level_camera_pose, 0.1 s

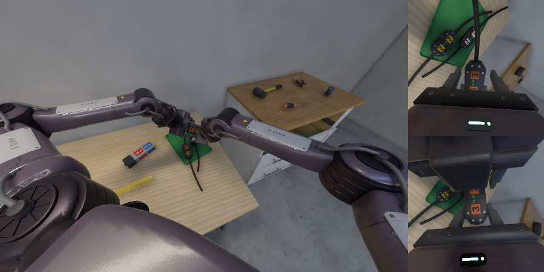R -17 474 468, -21 71 67, 32 -59 74, 50. L -71 468 488, 35 79 50, 32 -60 73, 68. Base. Head 29 47. Camera 1493, 0 73 68, 100 0 0
R496619367479571567532441574050 L482617372535579550532440573068 B500500500 E500500

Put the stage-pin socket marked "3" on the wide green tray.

R496619367478571567533440573040 L478611368536579549532440573068
